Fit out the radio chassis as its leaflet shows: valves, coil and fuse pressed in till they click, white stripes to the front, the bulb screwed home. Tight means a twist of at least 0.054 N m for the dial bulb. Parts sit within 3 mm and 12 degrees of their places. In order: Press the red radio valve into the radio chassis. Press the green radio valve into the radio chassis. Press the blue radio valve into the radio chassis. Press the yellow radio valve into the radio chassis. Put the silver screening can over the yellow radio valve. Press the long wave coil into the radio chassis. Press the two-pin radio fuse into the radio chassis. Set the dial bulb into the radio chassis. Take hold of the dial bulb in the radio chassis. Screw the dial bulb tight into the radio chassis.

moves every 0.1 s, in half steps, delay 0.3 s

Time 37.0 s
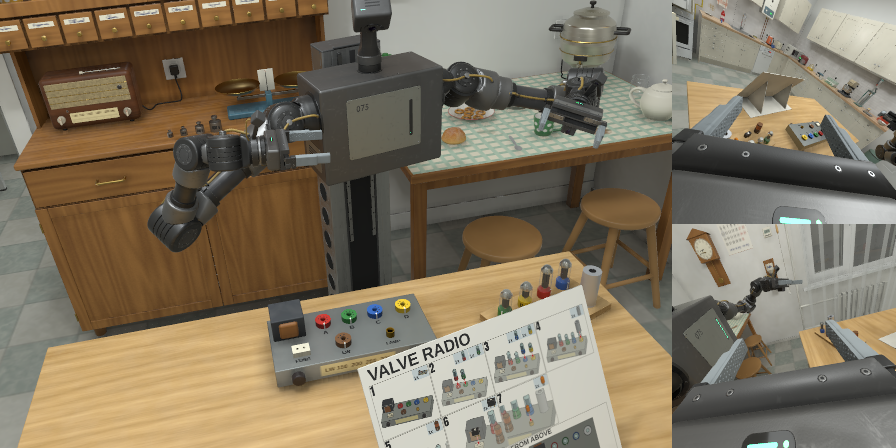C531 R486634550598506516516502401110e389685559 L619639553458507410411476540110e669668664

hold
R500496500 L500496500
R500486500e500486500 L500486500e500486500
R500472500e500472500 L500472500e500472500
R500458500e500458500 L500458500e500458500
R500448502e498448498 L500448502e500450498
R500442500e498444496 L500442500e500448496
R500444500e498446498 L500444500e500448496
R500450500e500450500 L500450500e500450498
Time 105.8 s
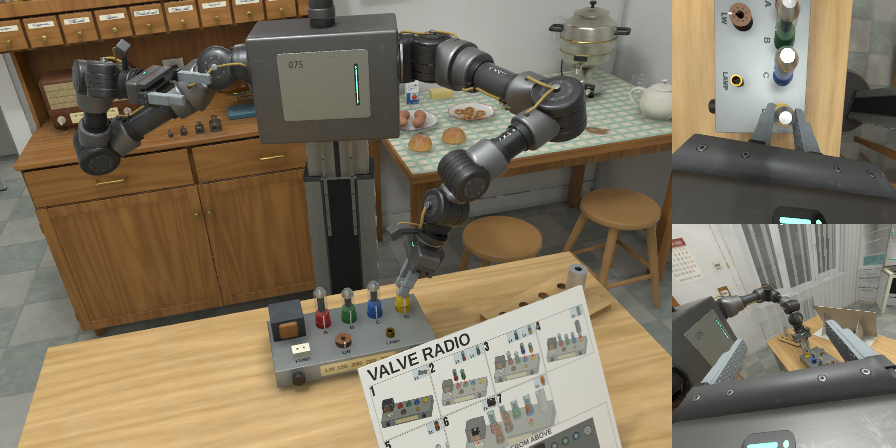C531 R422596547596506473473502404110e338647596 L521702505458591499497500600025e603613528

hold
L500522500
L500514500
L500506500
L500500500
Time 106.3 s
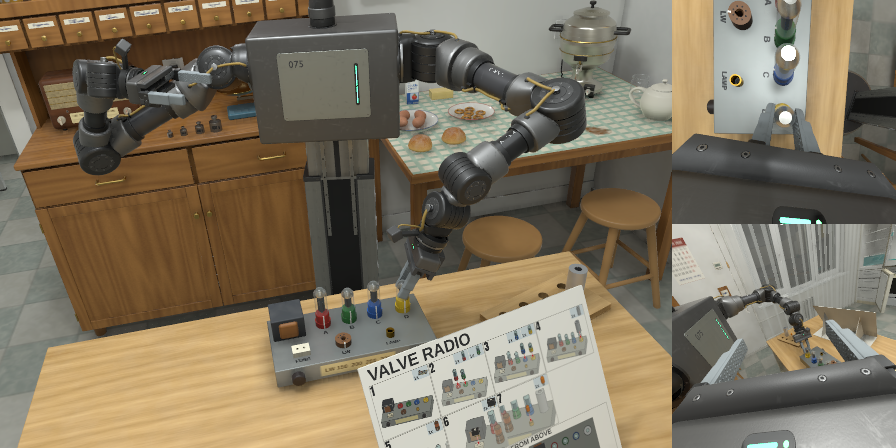C531 R422596548596506473473502404110e338647596 L521703505457590498497500600025e603614528

L500498500
L500496500
hold
hold
L500496500500500500517
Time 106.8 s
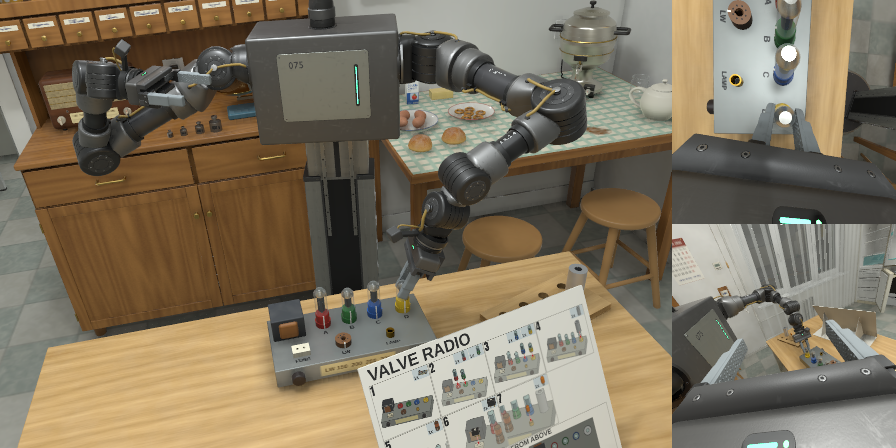C531 R422597547596506473473503404110e338647596 L521703505458591499497500600025e603614528

hold
hold
hold
L504492500
L513478500
L526460502499504502500
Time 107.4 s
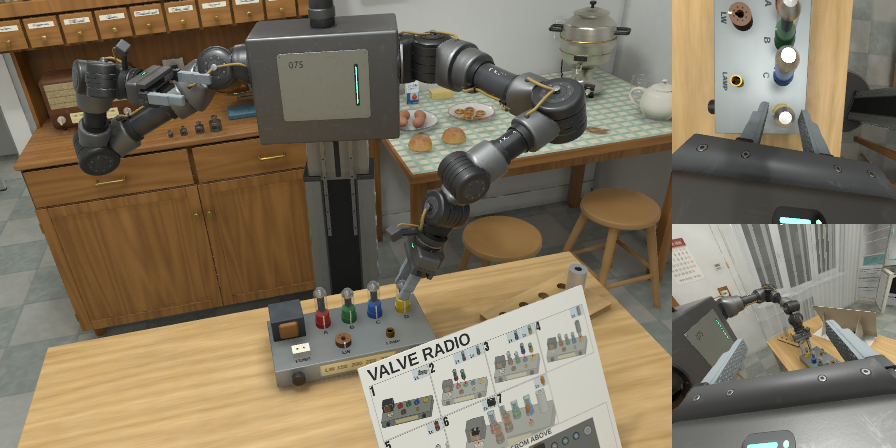C531 R422596547596506473473502404110e338647596 L521703505458591499497500600042e603614528

L545448505501508507500
L563452509501514516500
L580468511501518525500
L592484513502518532500e585502584
L603490514503516538500
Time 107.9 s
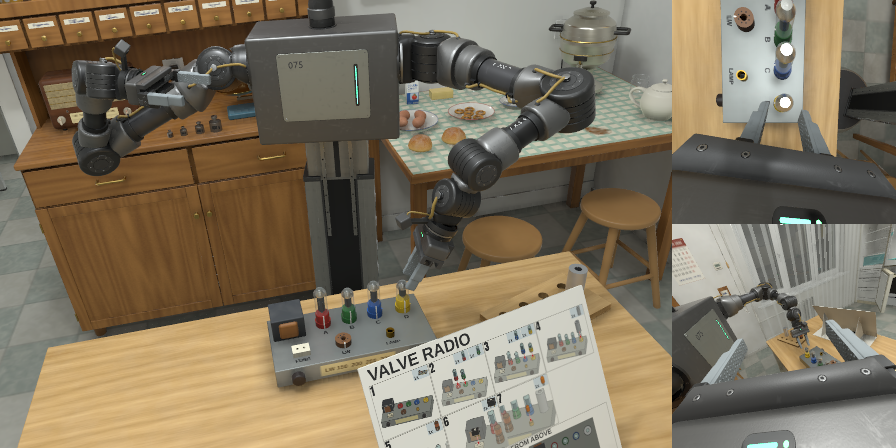C531 R422597547596506473473503404110e338647596 L529694506454589501501500600042e611609534

L609492515503508538512
L611494516504500536500
L612496514503492533500
L614496511502484530500
L614498509502476528500
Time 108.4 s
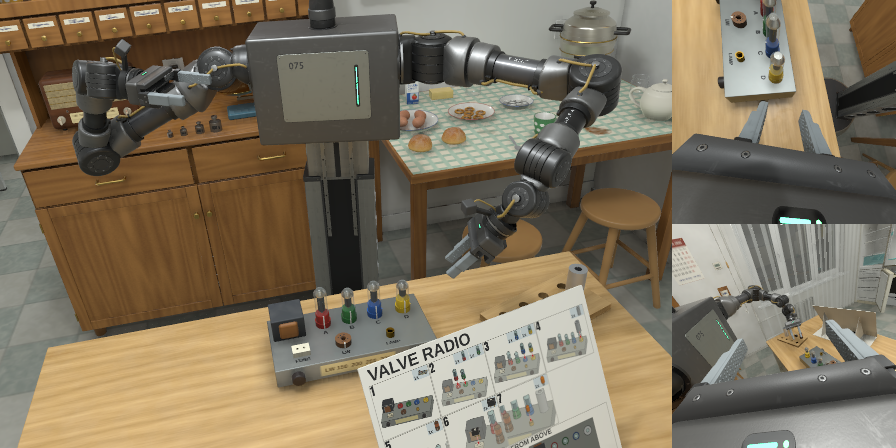C531 R422597547596506473473503404110e338647595 L551691509433574508511500599052e627610550

L614500506501470525500
L612504505499464520500
L604504504499462515500
L597504503499460511500
L593506503499460506500
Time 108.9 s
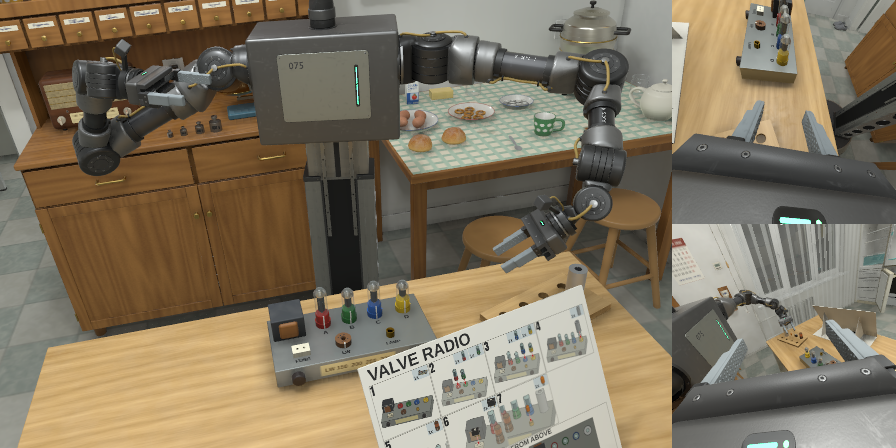C531 R422597547596506473473502404110e338647596 L578690511417556495494500600054e639614570

L589508501498458504500
L585508501498458499500
L582508502501458498500
L580506502502458496500
L578508502503458495500
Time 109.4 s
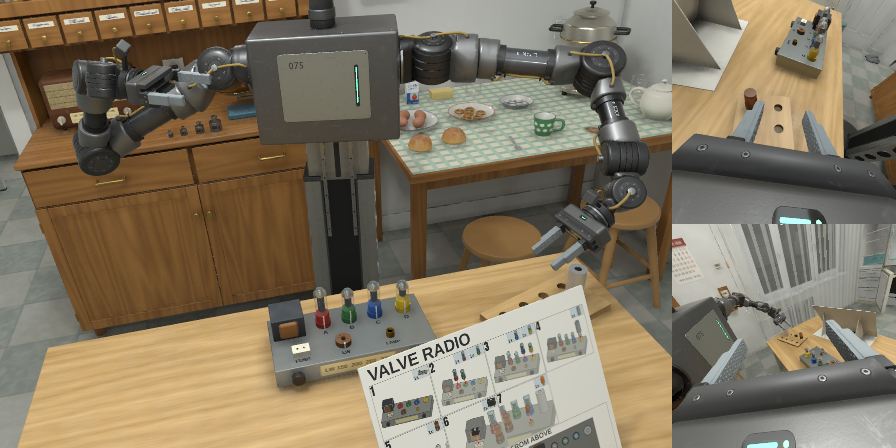C531 R422597547596506473473502404110e338647596 L603692512421551464459500591054e645614590

L576510501504460493500
L569512501505464494500
L557512502505470494500
L538512501505478496500
L524508501502486496500
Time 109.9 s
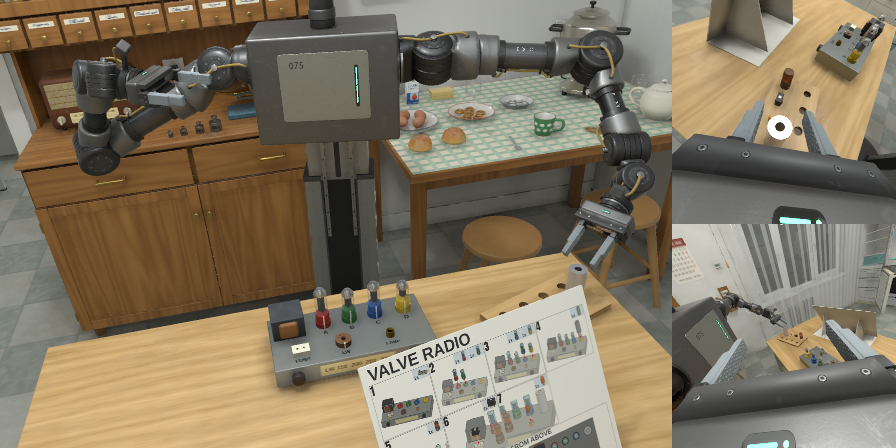C531 R422596547596506473473502404110e338647596 L620694512437554444433500575054e646612599

L512504499501492498500
hold
L500500500
hold
hold
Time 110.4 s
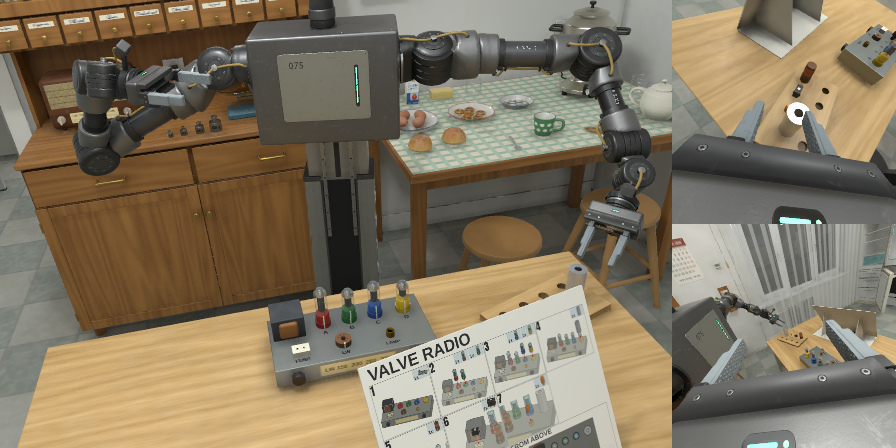C531 R422597547596506473473502404110e338647596 L627696512447558437424500564054e646610602

hold
L492500503
L481500506
L470502510
L468502510
L475502510
L486502506
hold
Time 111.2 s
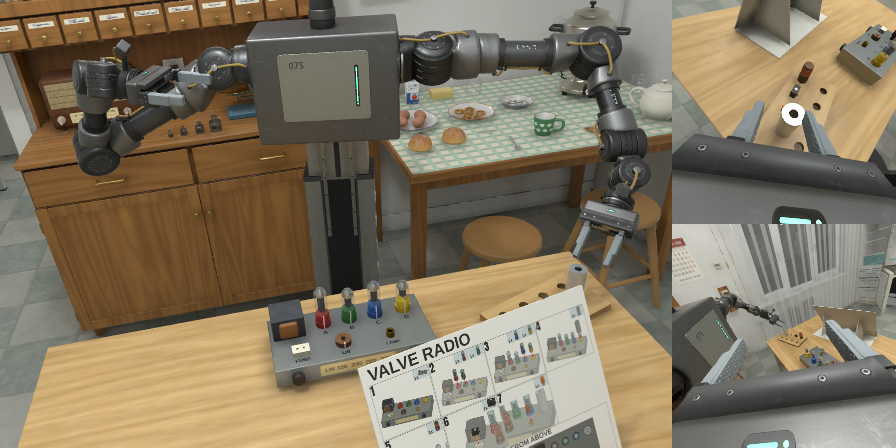C531 R422597547596506473473502404110e338647596 L624696513447558437424500564054e646610603

hold
hold
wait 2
L496508495
L491518491
L487532486
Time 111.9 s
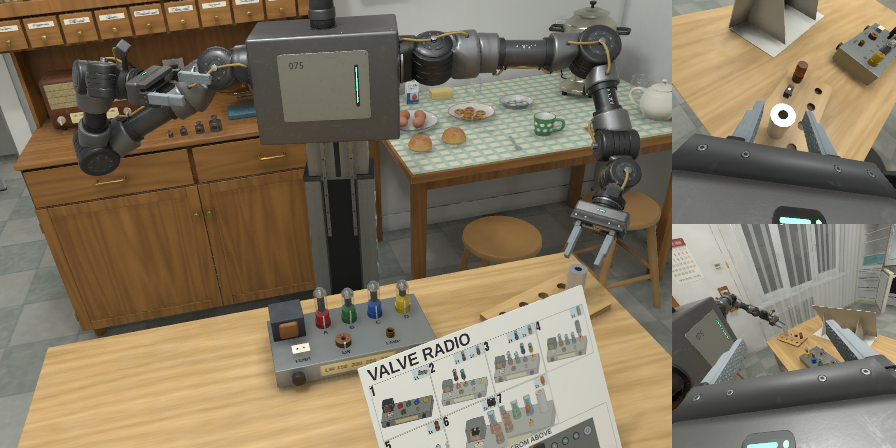C531 R422597547596506473473502404110e338647596 L621697514447558437424500564054e646610604

L485540486
L487542486
L491538491
L496530495
L496522498
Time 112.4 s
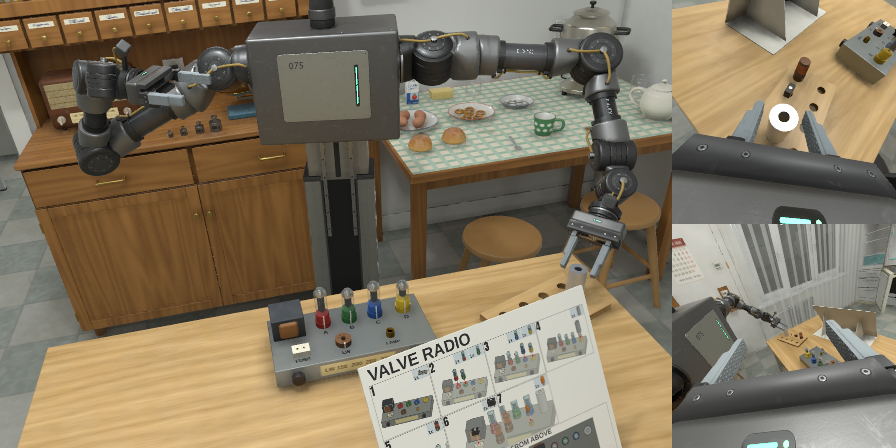C531 R422597547596507473473502404110e338647596 L618703512447558438424500565054e646613599

L498516499
hold
L500504500
hold
L500502500500500500476
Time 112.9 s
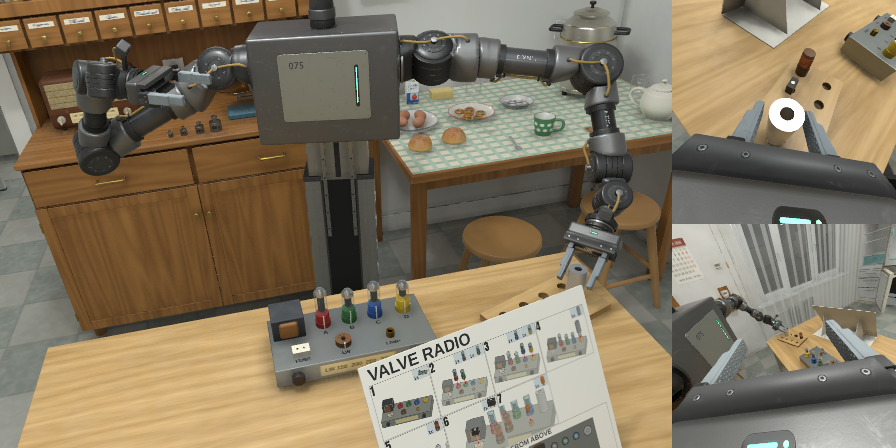C531 R422597547596507473473502404110e338647596 L617709511447558437424500565054e645616594

hold
L500500500
hold
hold
hold
L500496500
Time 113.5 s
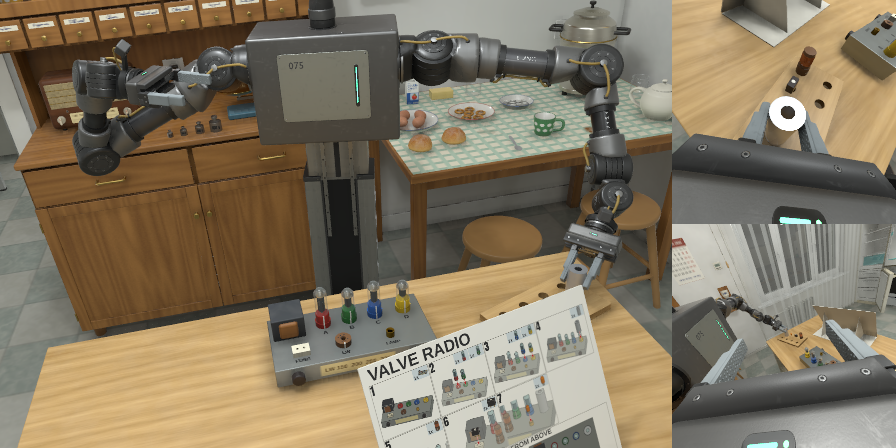C531 R422597547596506473473502404110e338647596 L617709511447558438424500564038e645617593

L500490500
L500478500500500500504
L500464500
L500460500
L500468500
L500482500
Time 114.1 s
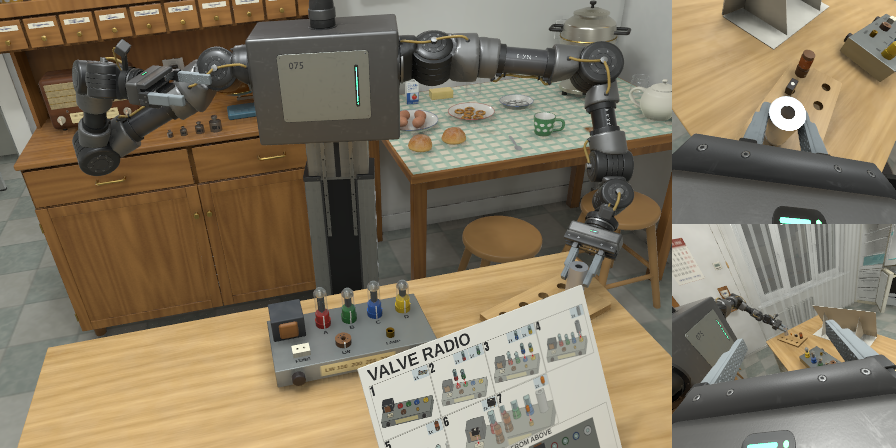C531 R422597547596507473473502404110e338647596 L617707511447558438424500564038e645616594

L500492500
hold
hold
hold
L487494500500506500500
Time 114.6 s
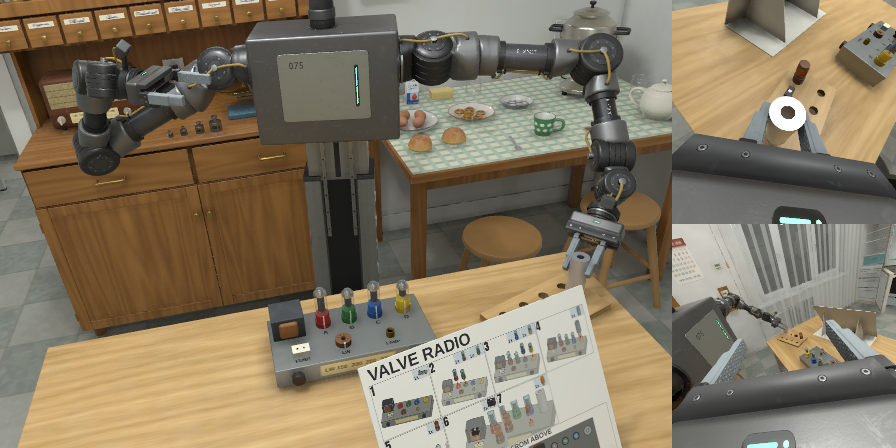C531 R422597547596506473473502404110e338647596 L617701511447558438424500564038e646613598

L470488501500512500500
L449482499500522500500
L433476499500528500500
L412472500500534500500
L397468499500538500500
L388466499500538500500
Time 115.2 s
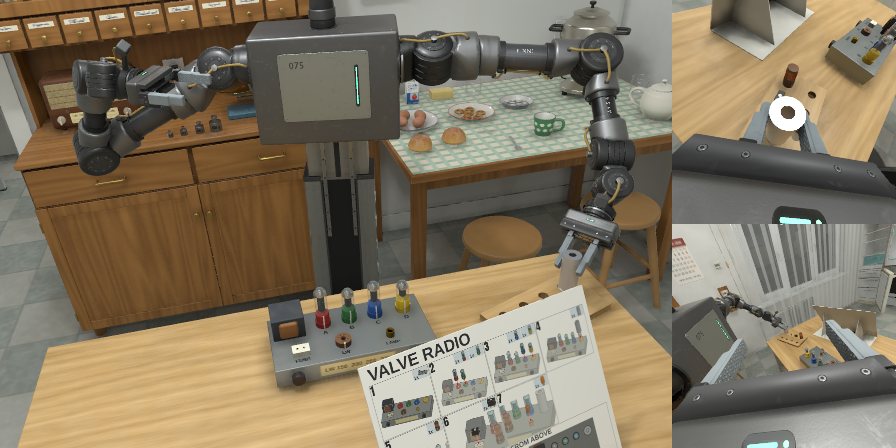C531 R422596547596506473473502404110e338647596 L611699511442558443430500571038e646613598

L386466498502536501500
L386468498502530501500
L385470497500526500500
L387472496500522500500
L386472495499516502500
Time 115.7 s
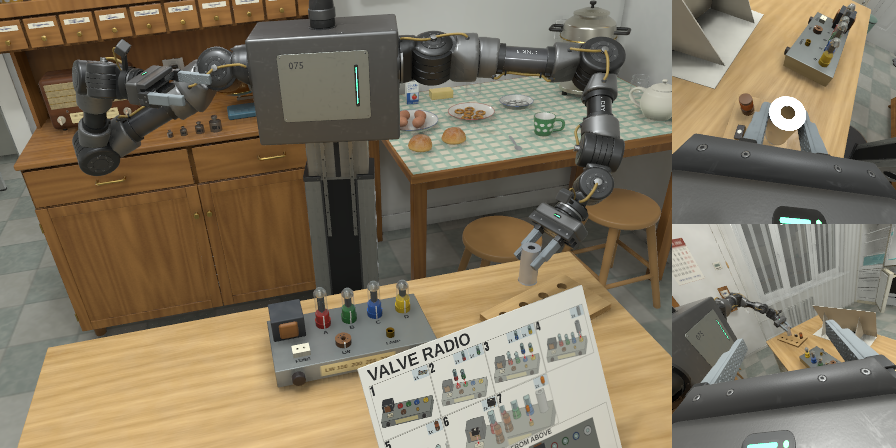C531 R422597547596506473473502404110e338647596 L586691510428558462454500589038e645614592

L386472494499510502500e483508444
L386474494500504500500e482506443
L387476492500498500500e477510439
L387480492500492500500e475518440
L388480490500484500500e468518434
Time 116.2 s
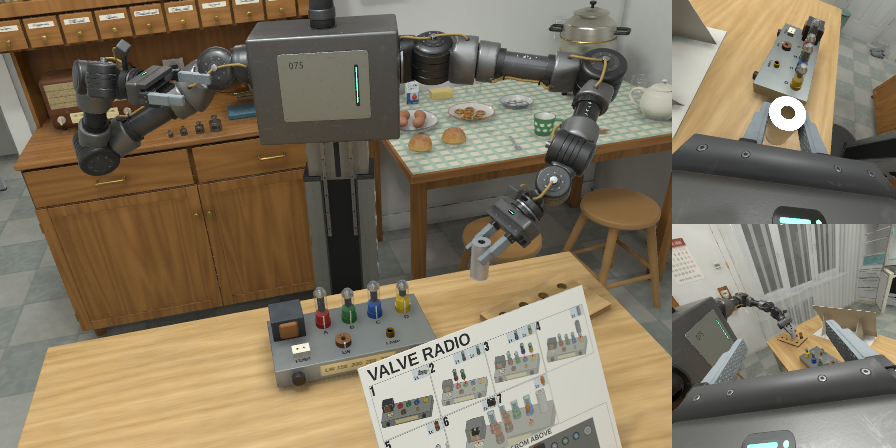C531 R422596547596507473473502404110e338647596 L556684509423557473467500594038e641617577

L391480489500478500500
L409484489500476500500
L429488490499478502500
L454494494499484502500
L472496497500490500500
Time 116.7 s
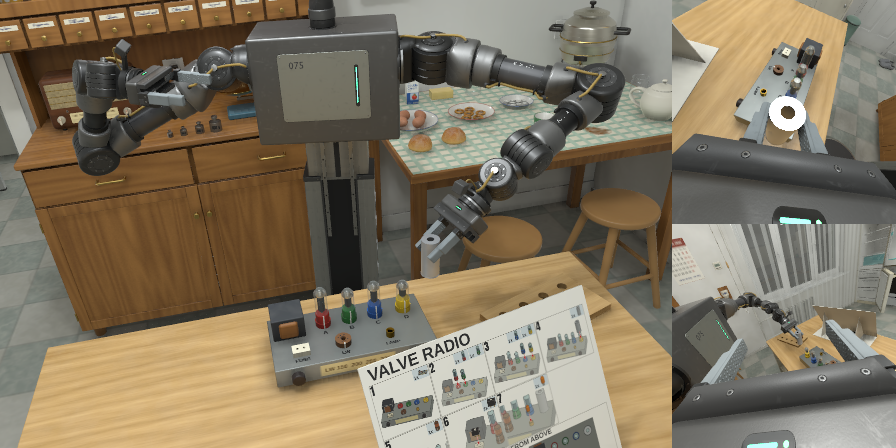C531 R422597547596506473473502404110e338647596 L530680507427558463455500589038e633621561

hold
hold
hold
L500500500
hold
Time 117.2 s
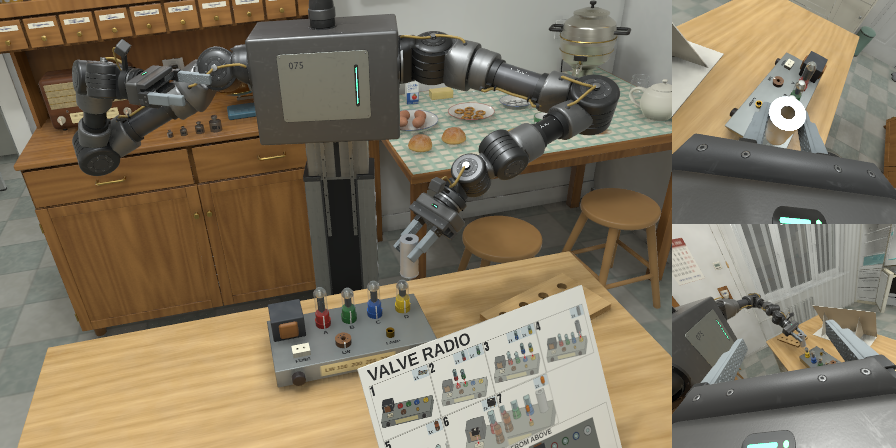C531 R422597547596506473473502404110e338647596 L523679506430558458448500585038e630623556

hold
L491500495
L485504490
L480514487
L480530486499498502500
L486542493
L495550497
L500554500
L502556501
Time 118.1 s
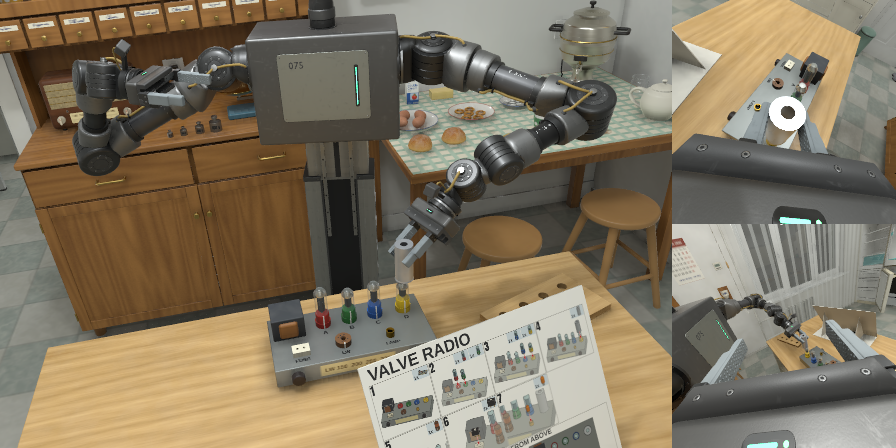C531 R422597547596506473473503404110e338647596 L519683503430557457448500585038e626628552

L500548500e492522498
L500536500
L500524500
L501518503
L501516503
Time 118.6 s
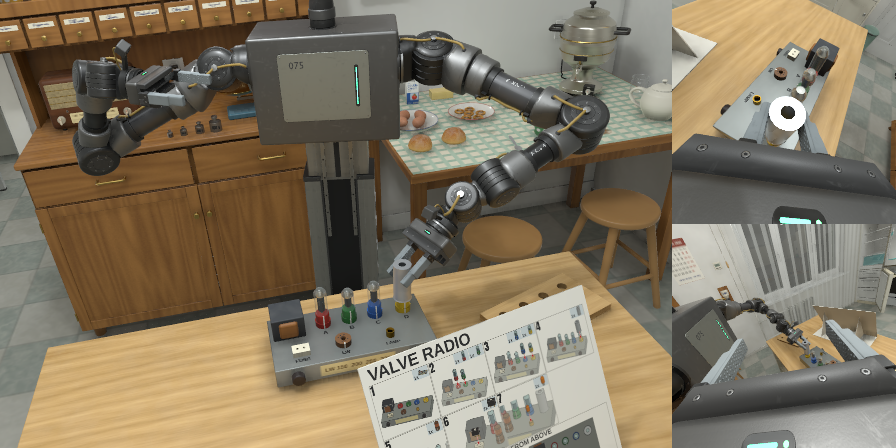C531 R422597547596507473473502404110e338647596 L519694503430557457448500585038e625634553

L500516500
L501516498
L500514500
L500512500
L500510500
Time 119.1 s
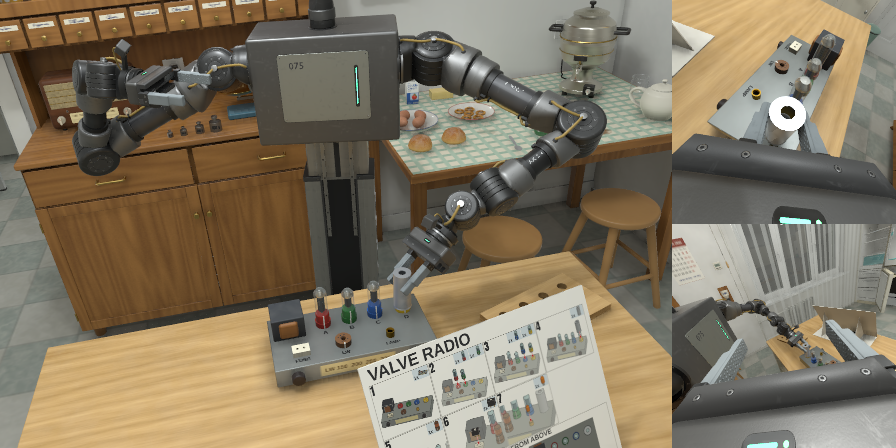C531 R422596547596506473473502404110e338647595 L519699503430557457447500585038e624636553

L500508500
L500504500
hold
hold
L500504500501500498516
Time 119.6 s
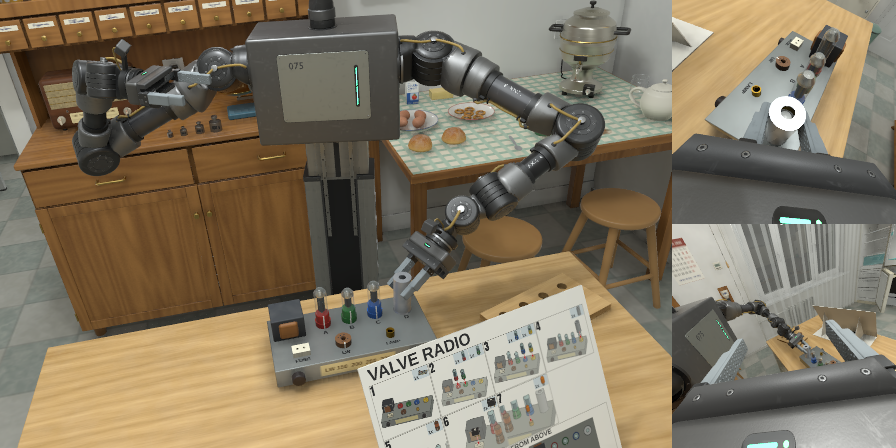C531 R422596547596506473473502404110e338647595 L519701503430557457447500585038e623638553

hold
hold
hold
L502498501
L510488507
L524474515
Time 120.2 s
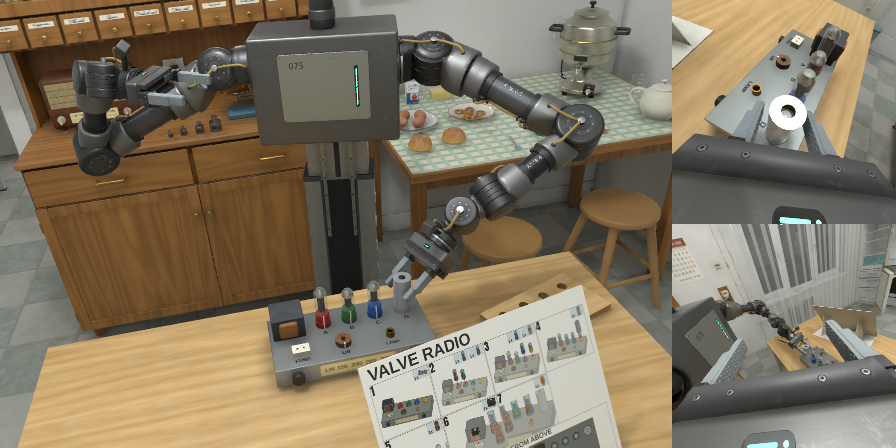C531 R422597547596506473473503404110e338647595 L519702503430557457447500585054e623638553

L543458522
L560452524
L582462511501502498500
L599480490502502496500
L610500473505502494500
